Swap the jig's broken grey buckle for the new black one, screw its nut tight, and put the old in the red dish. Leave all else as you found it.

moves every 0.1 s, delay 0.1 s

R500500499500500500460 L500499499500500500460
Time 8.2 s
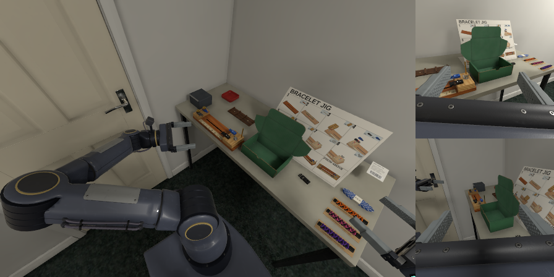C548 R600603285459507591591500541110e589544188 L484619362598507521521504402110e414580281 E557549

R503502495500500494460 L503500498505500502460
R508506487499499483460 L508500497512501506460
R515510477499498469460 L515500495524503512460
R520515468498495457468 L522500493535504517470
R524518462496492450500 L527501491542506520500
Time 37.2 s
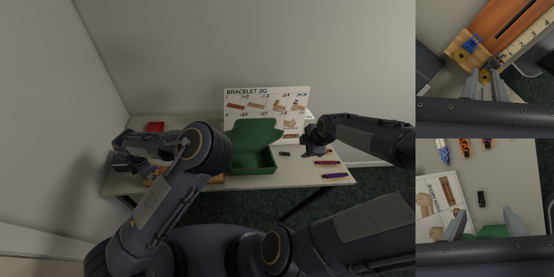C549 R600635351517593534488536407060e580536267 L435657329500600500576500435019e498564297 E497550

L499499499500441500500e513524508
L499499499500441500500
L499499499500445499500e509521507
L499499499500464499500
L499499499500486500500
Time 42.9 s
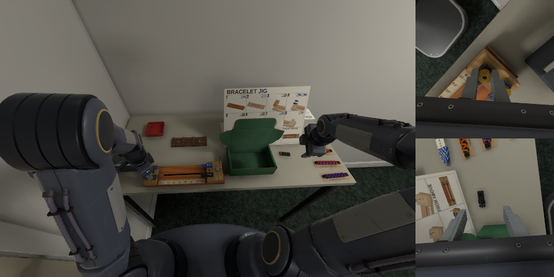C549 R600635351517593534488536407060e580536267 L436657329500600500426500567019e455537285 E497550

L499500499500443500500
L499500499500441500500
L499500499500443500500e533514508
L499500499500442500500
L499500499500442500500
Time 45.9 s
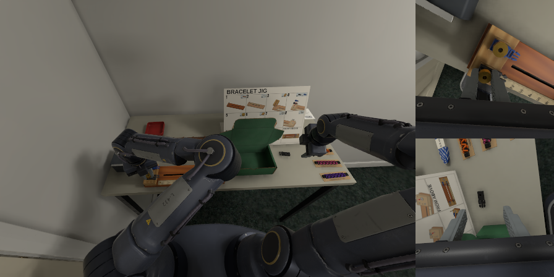C549 R600635351517593534488536407060e580536267 L435657329500600500590500543019e505577300 E497550

hold
hold
hold
L499500499500513500500
L499500499500535500500e495489498
L499499500500552500500
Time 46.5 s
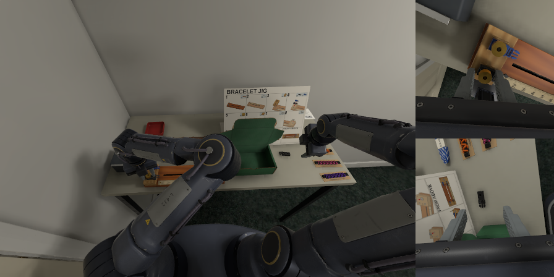C549 R600635351517593534488536407060e580536267 L435657329500600500595500531032e505577300 E497550

L499499499500558500500e489479495
L499500499500559500500
L499500499500558500500e487479494
L500500499500558500500
L500499499500559500500
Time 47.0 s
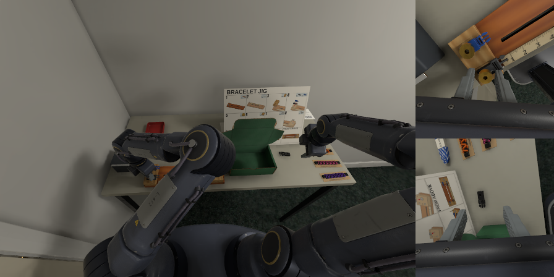C549 R600635351517593534488536407060e580536267 L435657329500600500575500434032e499566298 E497550

L499499499500558500500e481477493
L499500499500558500500
L499500499500558500500e478479493
L500499499500558500500
L499499499500558500500
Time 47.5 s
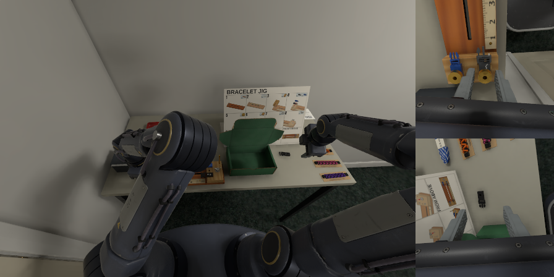C549 R600635351517593534488536407060e580536267 L435657329500600500479500402032e489554293 E497550

L499500499500558500500e472480493
L499500499500559500500
L500500499500558500500
L500499499500557500500e470486493
L499499499500557500500
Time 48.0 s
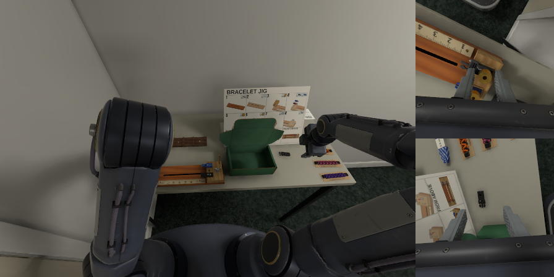C549 R600635351517593534488536407060e580536267 L435657329500600500405500470032e473543289 E497550

L499500499500559500500e470490494
L499500499500557500500
L499499499500558500500
L500499499500558500500e472494494
L500500499500558500500
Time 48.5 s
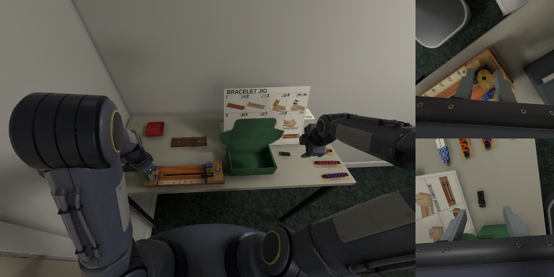C549 R600635351517593534488536407060e580536267 L435657329500600500428500569032e457537285 E497550

L500500499500557500500
L499499499501558500500e476498496
L499499499501558500500
L500500499500546500500
L499500499500524500500
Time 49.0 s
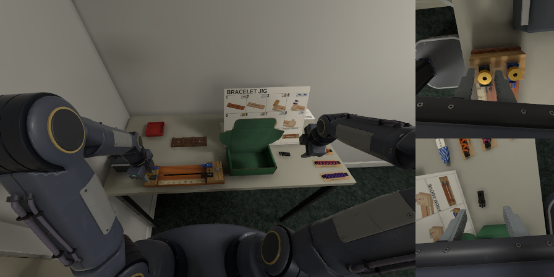C549 R600635351517593534488536407060e580536267 L435657329500600500523500597032e444536283 E497550

hold
L500499499
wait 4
L500499499
hold
hold
hold
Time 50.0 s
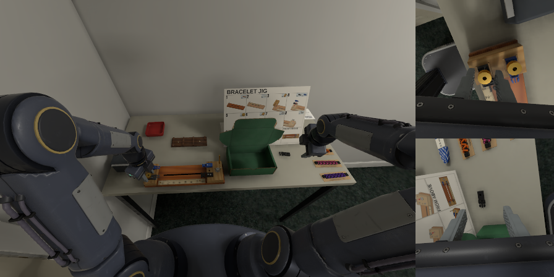C549 R600635351517593534488536407060e580536267 L435657329500600500533500594032e441536282 E497550

L500500499500500500468
hold
hold
hold
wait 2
L500499499500487500500
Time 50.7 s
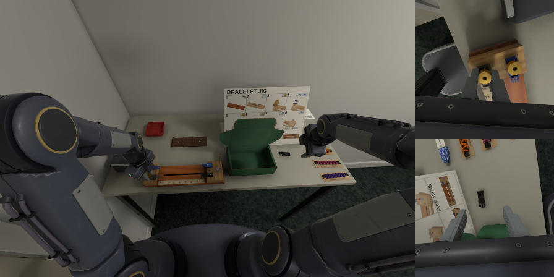C549 R600635351517593534488536407060e580536267 L435657329500600500533500594019e441536282 E497550

L500499499500465500500e515500503
L500499499500449500500
L500499499500442500500e527502505
L500499500500441500500
L500499500500442500500
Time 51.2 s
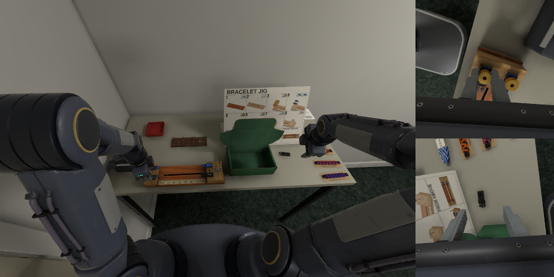C549 R600635351517593534488536407060e580536267 L435657329500600500461500592019e449536284 E497550

L500499499500441500500e529506506
L500499499500442500500
L500499499500442500500e532510507
L500499499500442500500
L499499499500443500500
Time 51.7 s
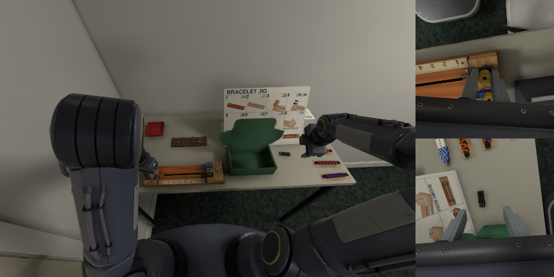C549 R600635351517593534488536407060e580536267 L436657329500600500401500510019e464539286 E497550

L499499499500442500500e533515509
L499499499500442500500
L499499499500441500500
L499499499500442500500e530521509
L499499499500441500500
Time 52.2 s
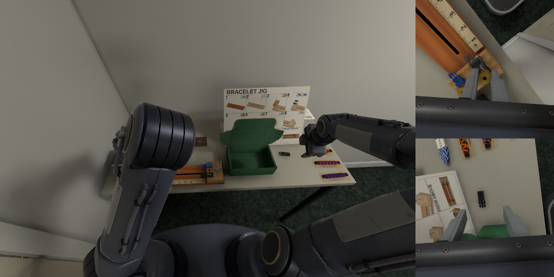C549 R600635351517593534488536407060e580536267 L435657329500600500442500419019e480547291 E497550

L499499499500442500500e527524509
L499499499500443500500
L499499499500441500500e523525508
L499499499500442500500
L499499499500442500500e519525508
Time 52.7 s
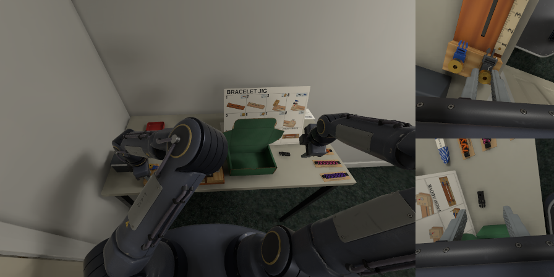C549 R600635351517593534488536407060e580536267 L435657329500600500542500409019e494559295 E497550

L499499499500442500500
L499499499500442500500e515524508
L499499499500441500500
L499499498500441500500e512524507
L499499498500441500500
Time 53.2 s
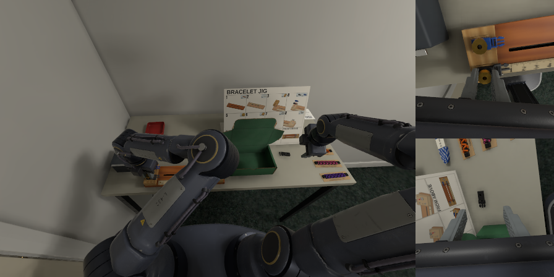C549 R600635351517593534488536407060e580536267 L435657329500600500600500493019e502572299 E497550

L499499499500455500500
L499499499500476500500
hold
hold
hold
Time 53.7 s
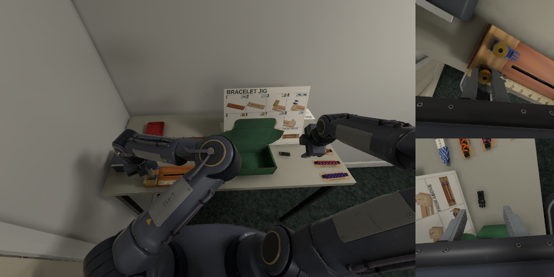C549 R600635351517593534488536407060e580536267 L435657329500600500590500543019e505578301 E497550

L499499499500500500513
hold
hold
hold
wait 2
L500500499500513500500e499498499
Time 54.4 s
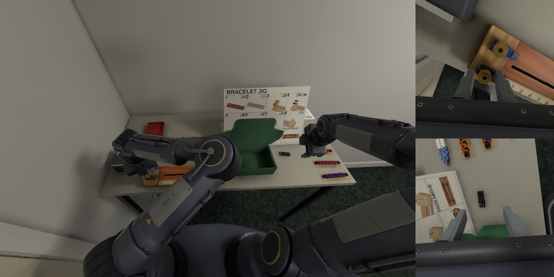C549 R600635351517593534488536407060e580536267 L435657329500600500590500543032e505578301 E497550

L500500499500535500500
L499500499500552500500e492483496
L499499499500557500500
L499499499500559500500e488479494
L500500499500558500500
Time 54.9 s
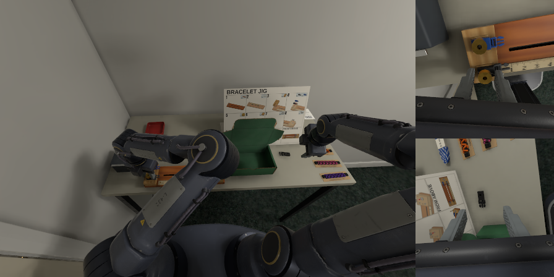C549 R600635351517593534488536407060e580536267 L435657329500600500596500470032e502571299 E497550

L499500499500558500500e485478494
L499499499500558500500
L499500499500559500500e481477494
L500500499500559500500
L499500499500559500500e478478493
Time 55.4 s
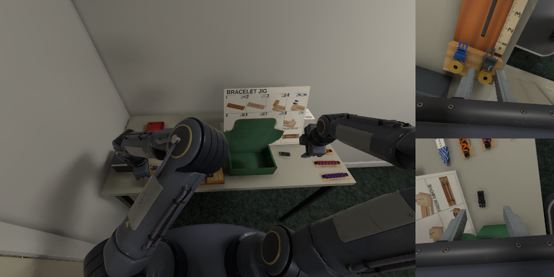C549 R600635351517593534488536407060e580537267 L435657329500600500522500402032e494559295 E497550

L499499499500559500500
L499499499500557500500
L499499499500559500500e472480492
L499500499500558500500
L499500499500558500500
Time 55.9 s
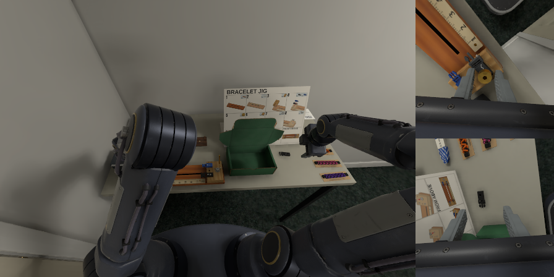C549 R600635351517593534488536407060e580536267 L435657329500600500425500434032e481547291 E497550

L500499499500559500500e470485492
L499499499500559500500
L499500499500558500500
L499500499500557500500e471490494
L500499499500558500500
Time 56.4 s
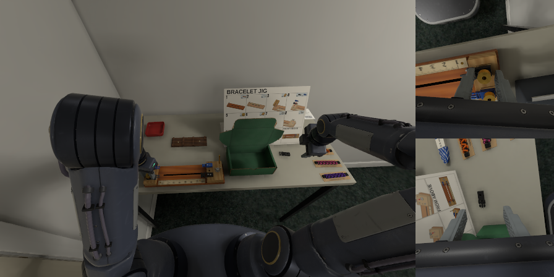C549 R600635351517593534488536407060e580536267 L435657329500600500406500533032e464539287 E497550

L500499499501558500500
L500500499501558500500e473495495
L499500499500557500500
L500500499500559500500
L499499499500558500500
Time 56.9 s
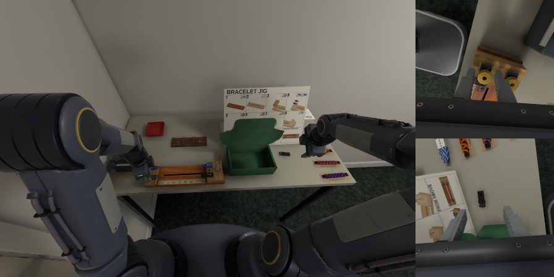C549 R600635351517593534488536407060e580536267 L435657329500600500483500598032e449536284 E497550

L499499499500544500500e485500497
L500499500501522500500
hold
hold
L499500498
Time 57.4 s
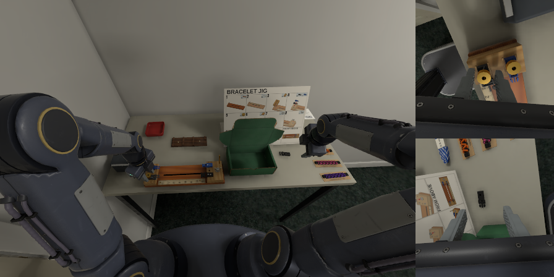C549 R600635351517593534488536407060e580536267 L436657329500600501534499594032e442536282 E497550

L499500498500500500468
hold
hold
hold
hold
hold
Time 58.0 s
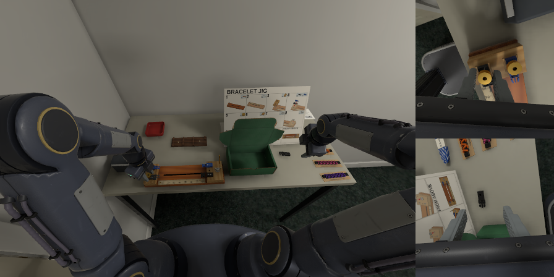C549 R600635351517593534488536407060e580536267 L435657329500600500534499594020e442536282 E497550

hold
hold
L500499499500487500500
L500499499500465500500
L500499499500448500500e522501505
L500499499500441500500
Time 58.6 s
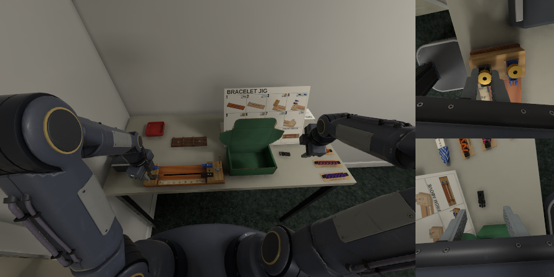C549 R600635351517593534488536407060e580536267 L436657329500600500512500599019e444536282 E497550

L500499500500441500500
L500499500500443500500e529505506
L500499500500441500500
L500499499500443500500e531508507
L500499499500441499500
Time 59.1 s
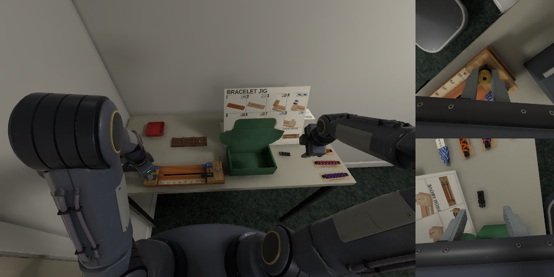C549 R600635351517593534488536407060e580536267 L435657329500600500420500560019e458538285 E497550

L500499499500441499500e532512508
L499499499500442500500
L499499499500442500500
L499499499500443500500e531518509
L499499499500441500500
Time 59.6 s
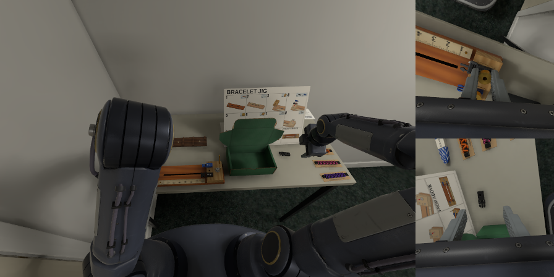C549 R600635351517593534488536407060e580536267 L435657329500600500409500459019e474544289 E497550

L499499499500441500500
L499499499500442500500e528523510
L499499499500442500500
L499499499500442500500e524524509
L499499498500442500500
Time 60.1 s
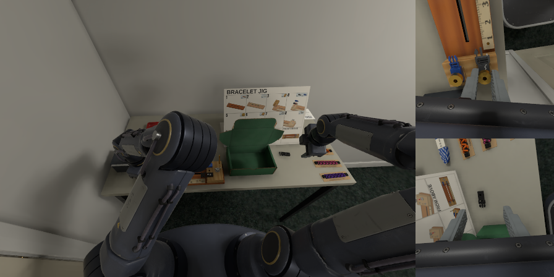C549 R600635351517593534488536407060e580536267 L435657329500600500491500400019e490555294 E497550

L499499498500442500500e520525508
L499499499500441500500
L499499499500441500500e516525508
L499500499500442500500
L499500499500442500500e512523507
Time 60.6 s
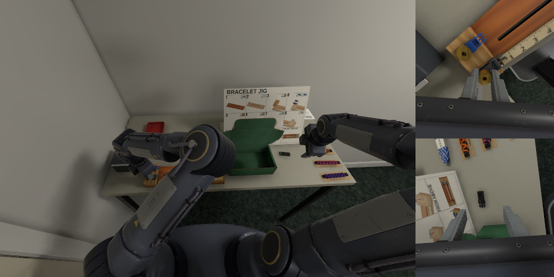C549 R600635351517593534488536407060e580536267 L435657329500600500583500444019e500567298 E497550

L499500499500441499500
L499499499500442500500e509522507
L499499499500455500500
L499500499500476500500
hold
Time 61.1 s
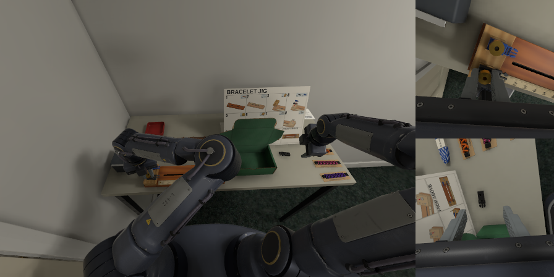C549 R600635351517593534488536407060e580536267 L435657329500600500593500538019e505578301 E497550

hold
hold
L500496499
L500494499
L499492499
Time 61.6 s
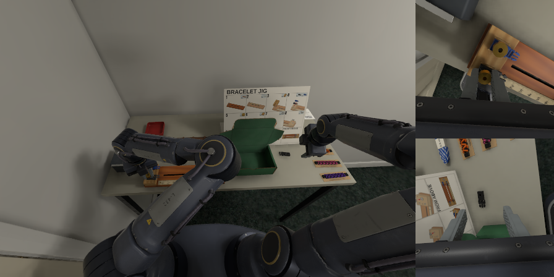C549 R600635351517593534488536407060e580536267 L435656329500600500590500543019e505578301 E497550

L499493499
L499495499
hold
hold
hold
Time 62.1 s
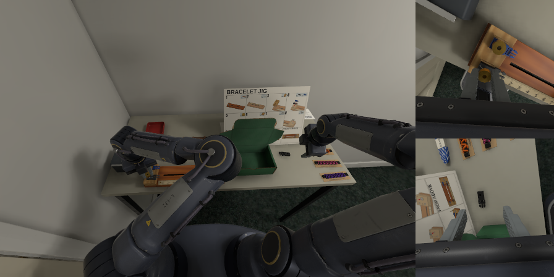C549 R600635351517593534488536407060e580536267 L435654329500600500590500543019e505577300 E497550

L504491507500502500500e502501498
L510483518500504500500e504500495
L519487534500506500500e504504498
L526496548500509500500e502509504
L530502554500510500500e500512509
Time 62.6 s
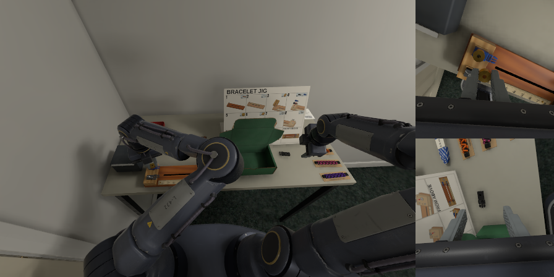C549 R600635351517593534488536407060e580536267 L441649340500600500593501537019e506577299 E497550

L531506555501510499500e497512512
L526518546501508499500e497517514
L518530533501506499500e498522515
L509538517
L502538505
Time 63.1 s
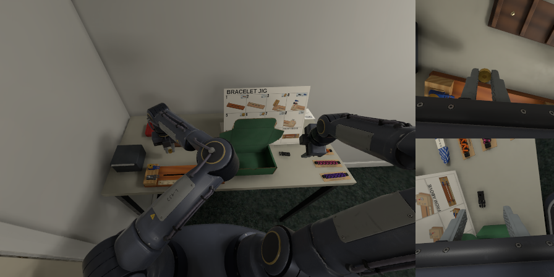C549 R600635351517593534488536407060e580537266 L454658363500600499597500523019e506586305 E497550

L499530499
L499520499
L499510499
hold
L499500499500501500500
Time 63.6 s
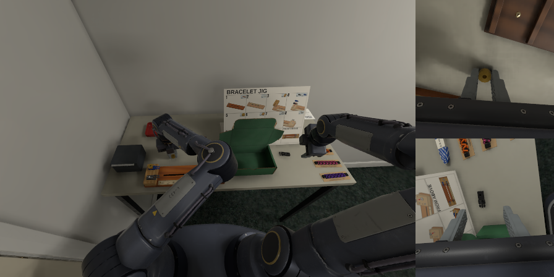C549 R600635351517593534488536407060e580536266 L455670363500600500597500523019e506592308 E497550

hold
hold
L499500499500500500523
hold
hold
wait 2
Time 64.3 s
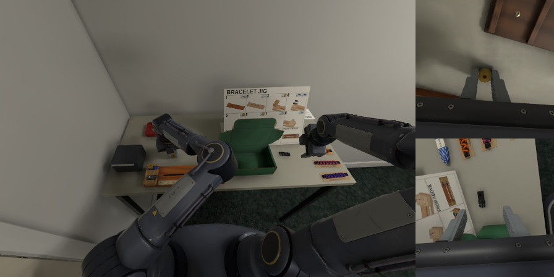C549 R600635351517593534488536407060e580536267 L454670363500600500597500522026e506592308 E497550

hold
R499500500499500500500 L499496499
R501504508495499502500 L499485499e501496497
R502509518489498505500 L499471499e500489495
R504515528483497508500 L500459499e499482493
